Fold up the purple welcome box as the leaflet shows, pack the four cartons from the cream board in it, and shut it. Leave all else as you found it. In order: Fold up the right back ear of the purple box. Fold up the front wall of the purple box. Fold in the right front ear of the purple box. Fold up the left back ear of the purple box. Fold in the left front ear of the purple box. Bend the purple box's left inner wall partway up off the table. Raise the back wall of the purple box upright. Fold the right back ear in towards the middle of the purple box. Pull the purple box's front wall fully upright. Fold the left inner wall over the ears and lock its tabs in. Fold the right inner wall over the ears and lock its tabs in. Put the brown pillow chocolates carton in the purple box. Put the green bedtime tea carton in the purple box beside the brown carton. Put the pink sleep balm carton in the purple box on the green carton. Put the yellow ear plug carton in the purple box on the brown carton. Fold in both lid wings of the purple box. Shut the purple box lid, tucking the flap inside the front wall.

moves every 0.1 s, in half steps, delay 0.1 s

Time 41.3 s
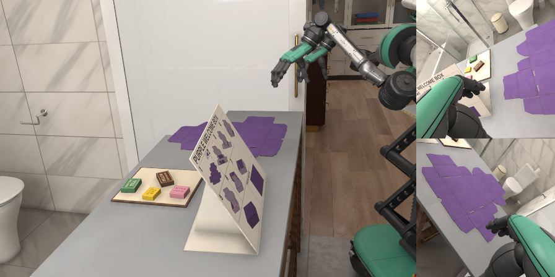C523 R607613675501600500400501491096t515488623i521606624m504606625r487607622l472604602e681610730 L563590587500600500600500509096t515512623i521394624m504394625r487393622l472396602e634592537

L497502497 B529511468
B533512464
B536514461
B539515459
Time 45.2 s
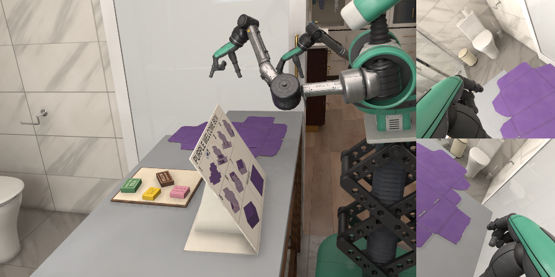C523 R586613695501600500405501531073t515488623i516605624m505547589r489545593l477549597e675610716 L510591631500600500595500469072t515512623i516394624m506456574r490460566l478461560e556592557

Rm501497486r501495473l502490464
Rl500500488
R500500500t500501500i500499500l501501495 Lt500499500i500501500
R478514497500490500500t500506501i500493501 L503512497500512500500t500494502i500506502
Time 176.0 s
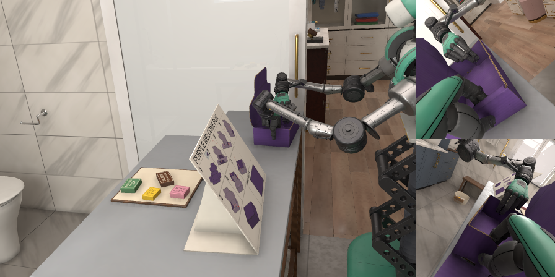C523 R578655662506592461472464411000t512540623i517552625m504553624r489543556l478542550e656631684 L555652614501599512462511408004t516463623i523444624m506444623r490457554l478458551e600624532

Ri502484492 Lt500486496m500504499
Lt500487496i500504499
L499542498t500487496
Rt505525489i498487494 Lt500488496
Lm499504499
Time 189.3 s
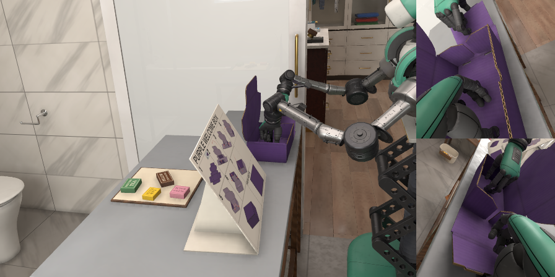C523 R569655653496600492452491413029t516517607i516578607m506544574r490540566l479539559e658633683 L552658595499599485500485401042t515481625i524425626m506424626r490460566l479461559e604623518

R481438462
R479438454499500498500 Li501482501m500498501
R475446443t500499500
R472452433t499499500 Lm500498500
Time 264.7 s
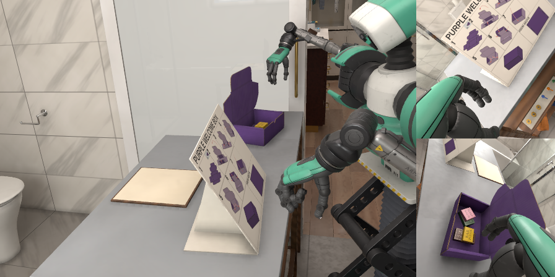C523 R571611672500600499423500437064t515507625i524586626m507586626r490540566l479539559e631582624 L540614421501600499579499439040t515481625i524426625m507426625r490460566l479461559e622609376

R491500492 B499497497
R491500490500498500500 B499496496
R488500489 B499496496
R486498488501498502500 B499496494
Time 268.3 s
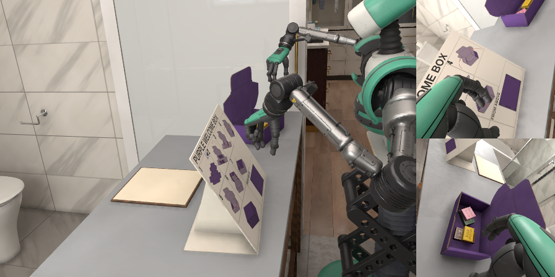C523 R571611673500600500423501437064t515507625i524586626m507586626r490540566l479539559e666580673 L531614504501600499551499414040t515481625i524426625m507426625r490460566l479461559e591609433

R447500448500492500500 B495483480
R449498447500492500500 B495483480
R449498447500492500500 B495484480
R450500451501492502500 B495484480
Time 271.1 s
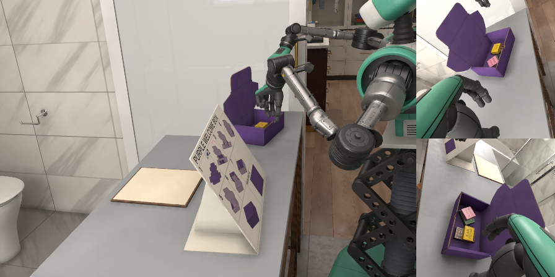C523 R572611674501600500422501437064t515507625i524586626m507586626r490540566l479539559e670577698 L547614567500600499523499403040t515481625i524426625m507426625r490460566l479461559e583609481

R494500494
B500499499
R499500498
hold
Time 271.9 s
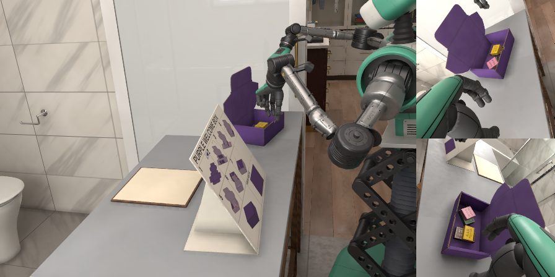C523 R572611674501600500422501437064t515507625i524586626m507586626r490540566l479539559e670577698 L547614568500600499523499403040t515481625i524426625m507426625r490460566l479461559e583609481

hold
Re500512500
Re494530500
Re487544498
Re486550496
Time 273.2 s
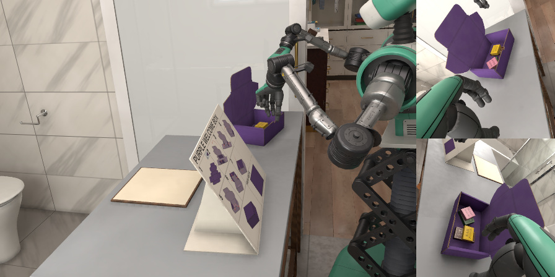C523 R572611674500600500422500437064t515507625i524586626m507586626r490540566l479539559e660604692 L547614568500600499523499403040t515481625i524426625m507426625r490460566l479461559e583610481

hold
hold
hold
hold
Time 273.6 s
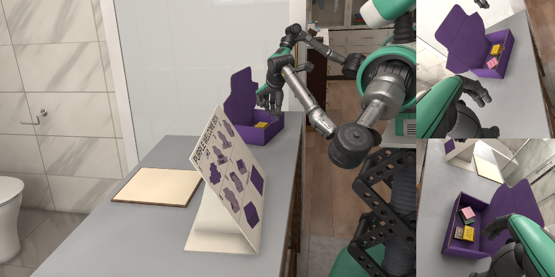C523 R572611674501600500422501437064t515507625i524586626m507586626r490540566l479539559e659606690 L547614568500600499523499403040t515481625i524426625m507426625r490460566l479461559e583609481

R499502503492514501500t500504500i500497500m500495500 L483500518508488493500t500496499i499503500m499504500
R499506504482526502500t500509500i500491500m500490500 L465502535515476487500t500491498m499503499r500500499
R500510506478532503500t500511500i500489500m500488500 L457502543518472484500t500497500i500501500m500502500r501500500
R499510504480532502500t500511500i500489500m500489500 L458502545518472484500t500495500i500502500m500502500r500500499
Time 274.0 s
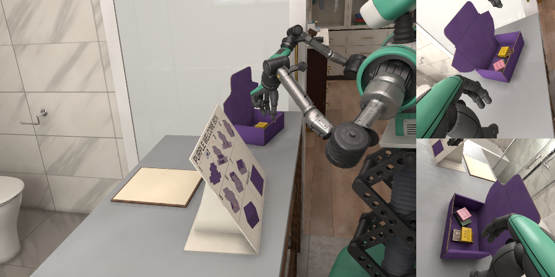C523 R572612674498599488412493452045t515516625i524577626m507575626r490540566l479539559e663609691 L541614575510599509538505408032t515476624i524429625m506429625r490460566l479461559e581610484

R499508504480532502500t500509500i500494500 L458502545520472483500t501486497i499507499m500507498r500500498l500499498
R501508504480532502500t500503500i500495500 L457502543520472483500t500498500i500501500m500501500r499500500l500499500
R501508502478532503500i500498500 L459504543518470484500t500505501r500500501l500500501
R501508504478532503500t500503499i500496499m500497499r500500499 L459504543518470484500
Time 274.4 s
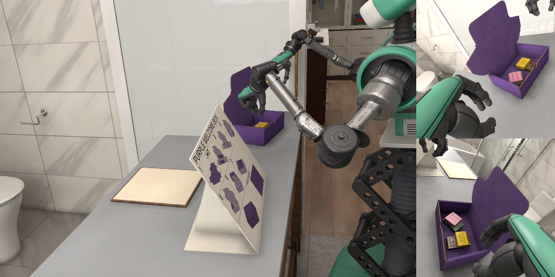C523 R571614674493597476405486473034t515521625i524571626m507571626r490540566l479539559e669613691 L533615584518596523555510417025t515471624i523431625m506431625r490460565l478461559e577613491

R501510504480530502500t500502500i500499500m500500499r500500501 L459504543518472484500
R501510504480530502500r500500501 L459502543518472486500
R499510503479532500500i500501500 L460502545518470486500
R499508504480532502500 L462504544520470483500
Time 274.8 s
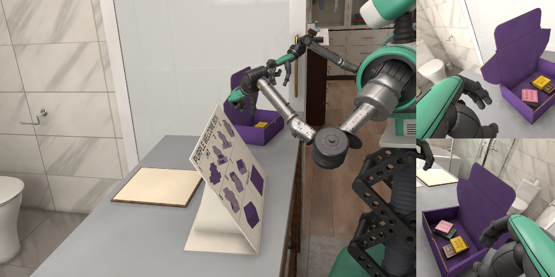C523 R571616674483591463402482501032t515523625i524570625m507570625r490540567l479539560e675617690 L524615595523588542574512434032t515477625i524430625m506430625r490460566l478461560e574618498

R501508504480530502500r500500499 L461504542520472483500
R501508504478530503500 L459504543518472486500
R498508507478532503500 L460502545518472486500
R498508513480532502500 L462504544518470484500
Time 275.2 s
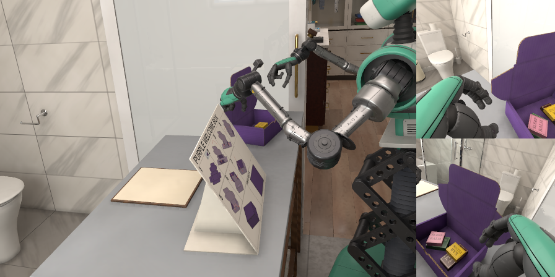C523 R570617675473585455404482523032t515523625i524570625m507571625r490540566l479539559e681621689 L516616604524579556586510450032t515477625i524430625m506430625r490460566l478461560e573622506

R496506520480532502500 L462508544518470484500
R492504528480532502500 L460510545518472484500
R490504533480530502500 L460514547516474484500
R487502538480530502500 L464516545515476487500
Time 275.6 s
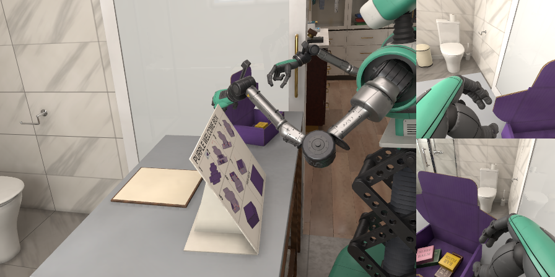C523 R568618682459577450414486549032t515523625i524570625m507571625r490540566l479539559e684623687 L507618615520567571596502471032t515477625i524430625m506430625r490460566l478461560e572625516

R486502542479532500500 L478514528510484492500
R486500542480532502500
R482500542480532502500
R475504540480530502500
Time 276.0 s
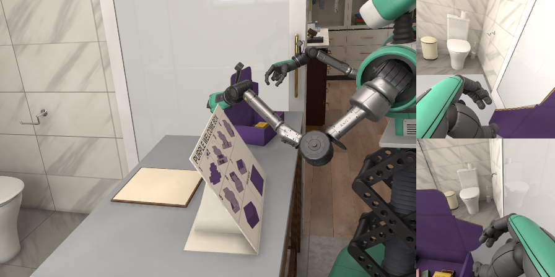C523 R564618691447568450428494569032t515523625i524570625m507571625r490540566l479539559e683625686 L505619618518565574597501475032t515477625i524430625m506430625r490460566l478461560e572627519

R460510532484524501500
R448514521490518501500
R463510510494510502500
hold
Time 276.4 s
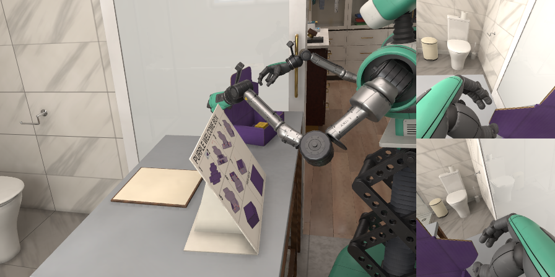C523 R556620695441564451436499577032t515523625i524570625m507571625r490540566l479539559e676627684 L505619618518565574597501476032t515477625i524430625m506430625r490460566l478461560e572627519

R500498500
hold
hold
R500500500
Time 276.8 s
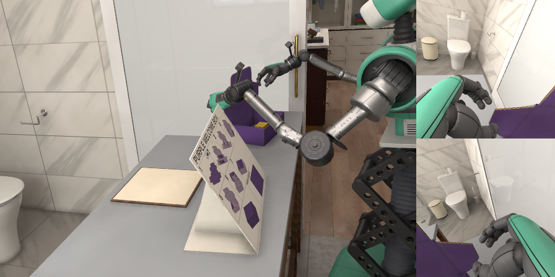C523 R556620695441564452436499577032t515523625i524570625m507571625r490540566l479539559e676627683 L505619618518565574597501475032t515477625i524430625m506430625r490460566l478461560e572627519

hold
hold
hold
R489504493499500498500 L504512511499500498500
R479512486 L507526523
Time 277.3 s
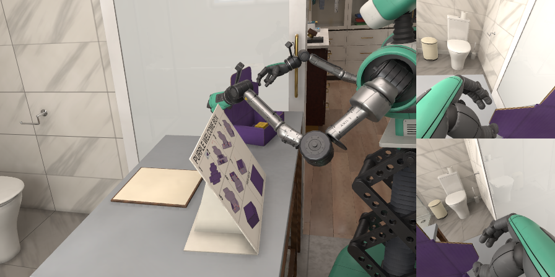C523 R554621694441564451436500577032t515523625i524570625m507571625r490540566l479539559e675627683 L506621619519565574597500475032t515477625i524430625m506430625r490460566l478461560e572627520

R475518483497500499500 L508532531501500497500
R479522482 L507528529
R479522482 L506516519
R482520483
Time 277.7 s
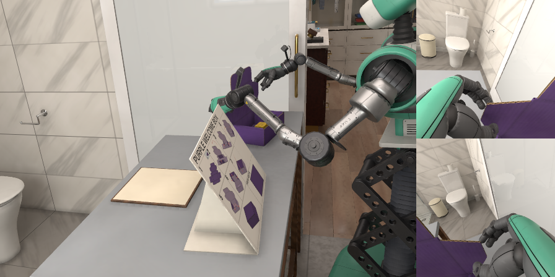C523 R550625691441564451436501577032t515523625i524570625m507571625r490540566l479539559e671629681 L507626624519564574597500475032t515477625i524430625m506430625r490460566l478461560e573629523

R487512487
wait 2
L500500500
Rt500504499i500498500m500498500 Lt500496500i500501501m500502501
Rt500506499i500495500m500496500 Lt500494500i500504501m500504501
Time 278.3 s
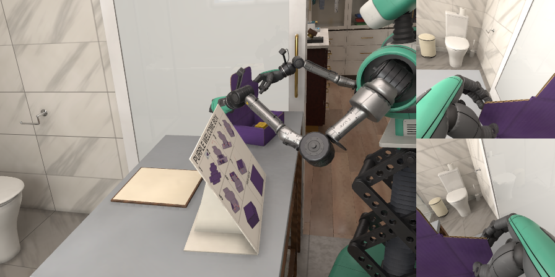C523 R548626689441564451436500577031t515524625i524570625m507570625r490540566l479539559e670629680 L507626624519564574597500475031t515476625i524430625m506430625r490460566l478461560e573629523

Rt500505500 Lt500494500m500505500
Rt500503500i500495500m500496500 Lt500495500i500507500m500506500
Rt500503500i500495500m500496500 Lt500495500i500507500m500506500
Rt500504500i500495500m500496500 Li500507500m500505500
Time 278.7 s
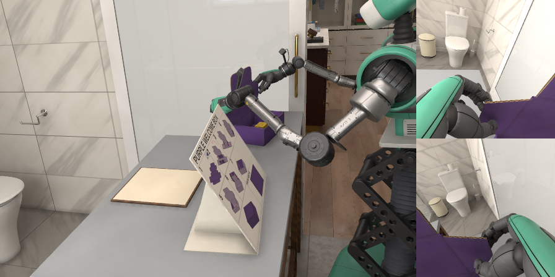C523 R548626689441564451436500577020t515529624i524564625m507565625r490540566l479539559e670629680 L507626624519564574597500475017t516469625i524437626m506437626r490460566l478461560e573629523

Ri500495500m500496500 Lt499495500i500507500m500506500
Rt499503500i500495500m500496500 Lt499495500i500507500m500506500
Rt499504500i500495500m500496500 Lt500499500i500507500m500506500
Ri500495500m500496500 Li500507499m500506499
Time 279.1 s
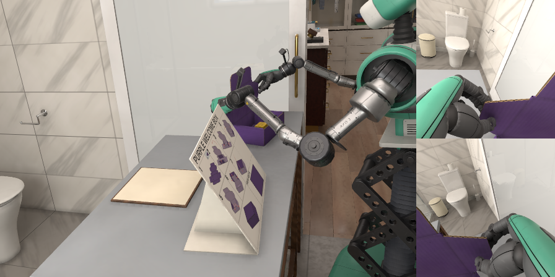C523 R549626689441564451436500577011t515533624i524557625m507560625r490540566l479539559e670629680 L507626624519564574597500475005t515465625i524445626m506444626r490460566l478461560e573629523

Rt500504500i500495500m500495500 Lt500497499i500503499m500501499
Rt500504500i500494500m500495500 Lt501489497i499505498m500503498r500500499l501500499
Rt500504500m500495500 Lt501481494i498506497m499506497r500500497l501500497
Rt500504500m500495500 Lt502479492i497509496m499509495
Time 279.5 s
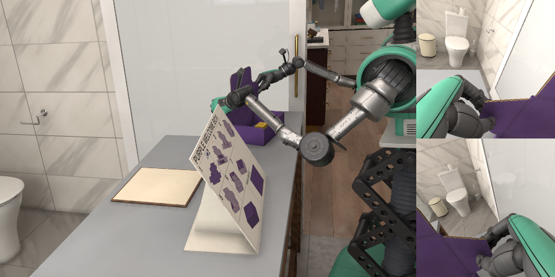C523 R548626689441564451436500577002t515537624i524552626m507556625r490540566l479539559e670629680 L507626624519564574597500475000t515463624i524449625m506446625r490460566l479461559e573629523

Rt501504499i499497499m499498499 Lm499510495r500500497l501500497
Rt501512495i498494497m499496497r500500498l500501498 Lr500500497l501500497
Rt502519492i497491496m499493495r500500497l501500497 Lt503482493
Rt502519492i497490496m499492495r500500497l501500497 Lr500500497l500500498
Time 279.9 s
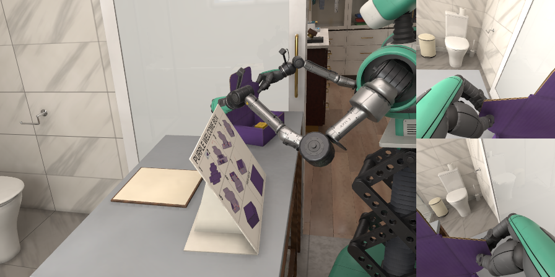C523 R548626689441564451436500577000t515539624i524551626m506555625r490540565l479539558e670629680 L507626624519564574597500475000t515461624i523450625m506446625r490460562l479461555e573629523

Rm499491496r500500497l501501498 Lr500500497l500500498
Rr500500497l501500498
Rr500500497l500500498 Lr500499498l500499498
Rr500500497l500500498
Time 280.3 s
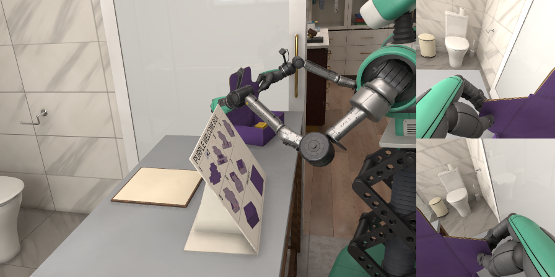C523 R548626689441564451436500577000t514539624i523551626m506554625r490540561l479540555e670629680 L507626624519564574597500475000t515461624i523450625m506446625r491460559l479461553e573629523

hold
Rr500501497l500501498 Lr499499499l500499499
hold
L500498500500498500500
R503500501500508500500r499501499l500501499 L503498497500492500500t502482493r500499499l500499499
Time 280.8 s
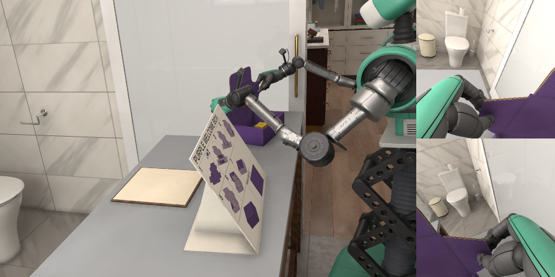C523 R548626689441564451436500577000t514539624i523551626m506554625r490541557l479541552e670629680 L507626624519564574597500476000t515461624i523450625m506446625r490459557l478459551e574629523

R506500498500516500500 L505498496500484500500
R507500496500524500500 L510500497500474500500
R509500495500530500500r500501499l500501499 L511498496500468500500
R510500492500532500500e502516487 L513498496500468500500
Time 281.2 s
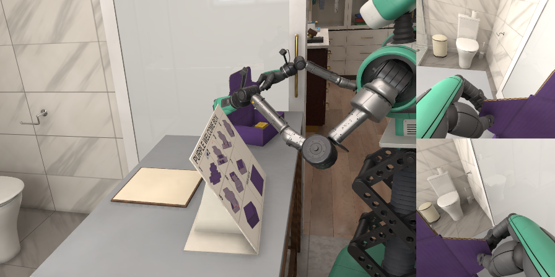C523 R549626688433564462451500587000t514539624i523550625m506554625r490542556l478542551e671632678 L508626623504564577600500495000t514461624i523450625m506446625r490458556l478458551e576633523

R512500492500530500500 L513500496500472500500
R513500489500528500500 L518500496500474500500
R514500485500526500500 L520498498498476501500m499511494r500499499
R513500483500522500500 L525498498498478501500
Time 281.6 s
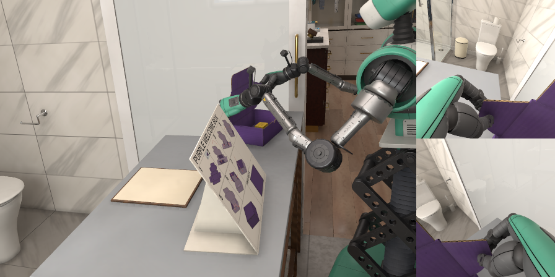C523 R552626687427564475467500595000t513539624i523550625m506555626r490542556l478542551e671636674 L511626622491565576599500512000t513461624i523450625m506445626r490458556l478458551e580637525

R514498479500520500500 L527498500500480500500
R512498473499516498500 L530500503502484499500
R508498466500514500500 L532498507500486500500t505483494m500513493e509510510
R503498463500514500500 L533498512500486500500
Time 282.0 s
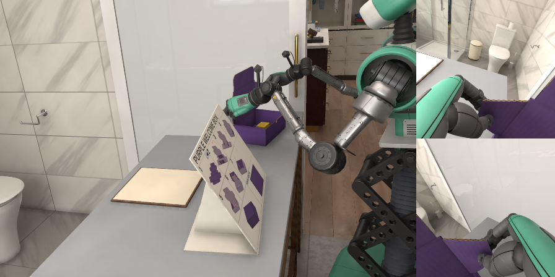C523 R555626682425564486482500598000t514540623i523551626m506554625r490542556l478542551e669639670 L516626622479565573596500527000t514461624i523449625m506446625r490457556l478458551e583639527

R500500462500512500500 L535498516502488499500
R496500461500510500500i497488495r500501500 L532498521502490499500i498510495m499509495
R494500462500508500500 L530500522500492500500
R490500463500508500500i497486494m500495497 L527500525500492500500t501482493i498512495m499505497
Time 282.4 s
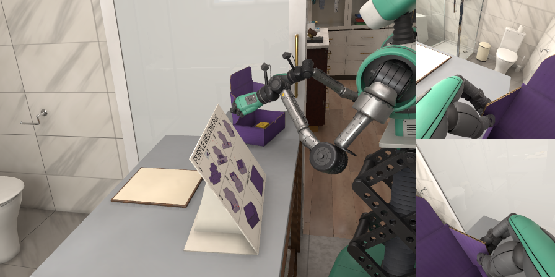C523 R555626677424564492490500600000t516539624i524553626m505551624r490543556l478542551e666641666 L521626624473564572594500535000t516462624i523447625m506450623r490457556l478458551e585641531

R486500464500506500500t501518493i497487495m500496498 L523500526500494500500i498511496m500504498
R486500469500504500500 L522500529500496500500
R486502471503502501500t497519492i496485494m500499499 L521500527499498503500
R493508471505500503500e496500495 L524506522501500508500t497482493
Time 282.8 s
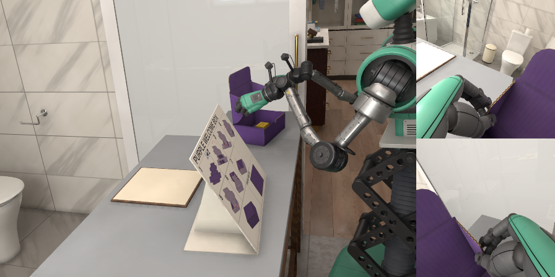C523 R553626673423564499497499600000t519538624i525556627m506551623r490543556l478542551e662641662 L524626627467564569591501542001t519462624i524444627m506449624r490457556l478458551e587642536

R499512471510498505500 L526512515502502512500
R503518472515498508500 L528518510501502516500
R507522470518498511500t494519492m500499500 L530524507502502518500t494483493
R508528472518498511500 L529528505502504520500e519512467
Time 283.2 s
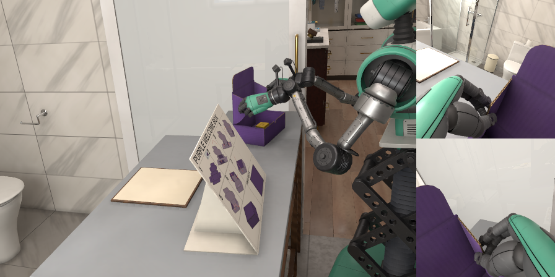C523 R555628670419558509503488599000t520538624i526557627m506550623r490543556l478542551e666643662 L527628627456559568588512546001t519461624i524442627m506449624r490457556l478458551e591645533

R508530474520496510500t493517493m500496498 L529532505500504521500e516510465
R505532477518498509500 L525534505500502519500t493484493m500504498
R504532480515498508500 L520534504501502516500
R503534484515498506500 L516536503501502515500
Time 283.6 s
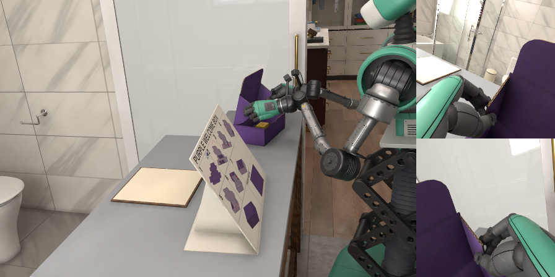C523 R559632668415549520508476597000t519538624i526557627m506548622r490543556l478542551e672646660 L531631625445549567583525550000t519461624i524442627m506450623r490457556l478458551e594647527

R500534487515498506500t492518492m500499499 L513536502500502513500t492484493i497517493m500502499
R499532490512498505500 L509534503497502511500
R498530492511498501500m500500501 L506532504497502509500
R496530495511498501500t493518493m500499500 L504532505499502509500
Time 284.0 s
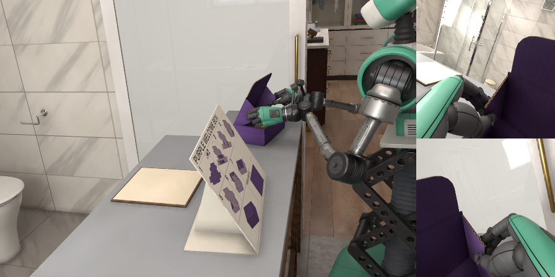C523 R561636667413541526513467594000t519538624i526556627m506547621r490543556l478542551e676647659 L533635623438542566578533553000t518461624i525442627m506450623r490457556l478458551e597648524

R496530495511498503500 L504532505499502509500m500500501
R494530494506498500500 L502526508497502505500
R492528494
R490522495 Lt493485494m499505497
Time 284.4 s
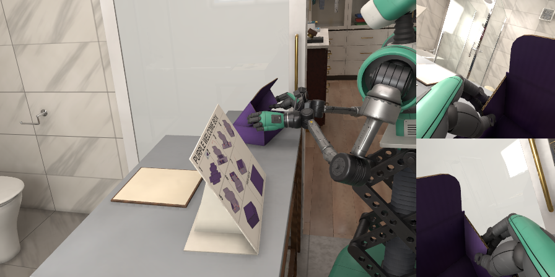C523 R562639667412537530516463592000t518537625i527556627m506547622r490543556l478542551e677647659 L533638622435537566576537554000t517462624i525443626m506450624r490457556l478458551e599648523

Rt492519492
Lt494483493
hold
R492514494t492522490i493481492m500498499 L501504508t495487495i497512496m500502499
R492520494t493526488i493479491m499497498 L501500504t498496499i499504499m500501500
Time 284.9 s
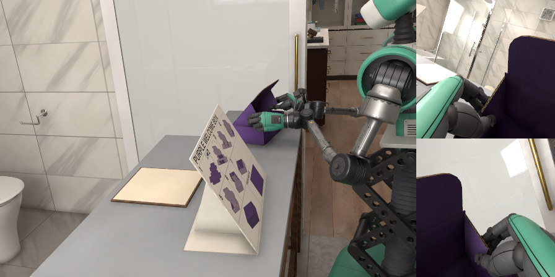C523 R562640667412537529515463592000t518538624i525556627m506547622r490543556l478542551e678648658 L533639622435538566576537554000t516463625i524443626m505452623r490457556l478458551e599648523

R491522497i493478490m499496498 L502496499496504499500t500501500i500499500m500499500
R491518499i497477490m499494497 L505496496t500501500m500499500
Rt493523489m500493496 L510496492t501501500i500498500m500498500
Ri494479491m500495497 L527496481t500502499i500498499m500497500
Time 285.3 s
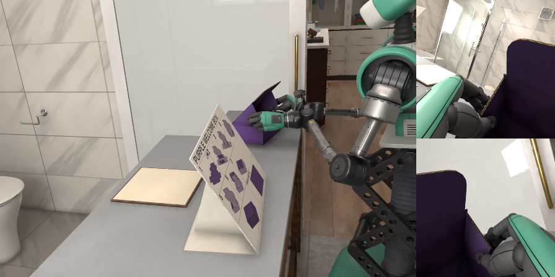C523 R561641667412537529515463592000t520539624i526556627m505547622r490543556l478542551e677648658 L534638621435538566576537553004t516465625i524441627m505451623r490457556l478458551e599648521

L539494466t500505499i500495499m500492500r500501501l500501501e512496458
L538492454492508496500t499510499i500489499m500485501r500501502
Rt491523489i497478490m500493496 L524488452485512494500t499514500i499486499m501481502r500501505l500501504
L500482456478516490500t498518500i499485500m501479502r500501504l501501504
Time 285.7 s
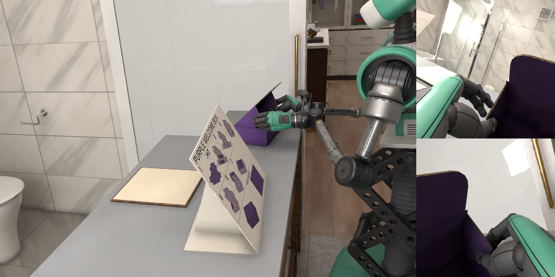C523 R561642666412538528514463592000t517540624i520555627m506549622r490543556l478542551e677648658 L541636613438542567579538549022t516473624i524433626m505440624r490458557l478459551e601646510

L483476468473522488500t499513500m501485501r500501507l501501506
Ri495481492 L474470483471524488500t500507500i500495500
Rt490524488m498494497 L472464499471524488500t500501500r500501505l500501504e442456483
L471460509469524489500t500499500m500499500r500500502l500500502e437456500
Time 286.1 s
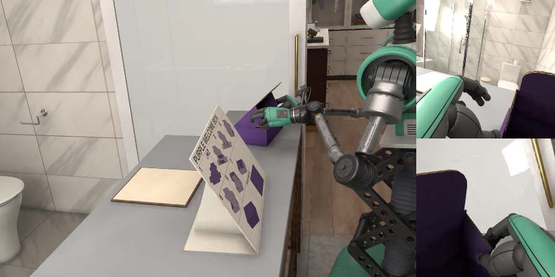C523 R561642667412538529514464592000t520538624i528554627m507548622r490543556l478542551e677648658 L538631608452558566587539529051t515487624i523421626m507422625r490459564l479460558e591638502

Rt488526487i491483493m499497498 L470460512469524489500e438458510
L470462512471524488500e442460515
Re501496508 L471462514471524488500e444460522
Rt488524489i494480492m499496498 L471460516471524488500e447458530
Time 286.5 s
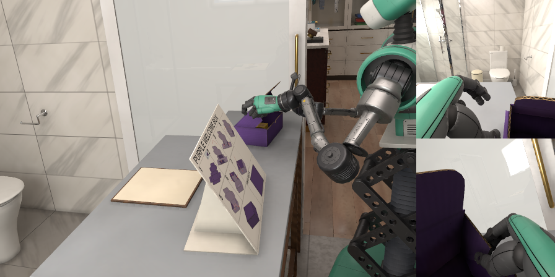C523 R561642666412538528514464592000t519539624i525555627m507548622r490543556l478542551e677648658 L532622610471577557594534502050t515486624i524421625m507421625r490459566l478461559e579629505

L475460519471524488500e449458536
R500510500501498497500i496480491m499494497 L479464519470524487500
R501510502i499479490m499493496 L482464523470524487500
L487464525471524488500
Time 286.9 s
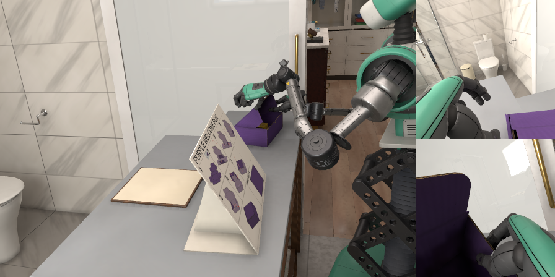C523 R560642666412538528514463592000t515538624i522554627m506549622r490543556l478542551e677647659 L528615614487590543595523479050t515486624i524420625m507421625r490459566l478461559e569621514

Ri497480491 L490466528471524488500
Rt491525488i496481492 L493468532471522488500
L496468533471522488500
L501468535472524490500
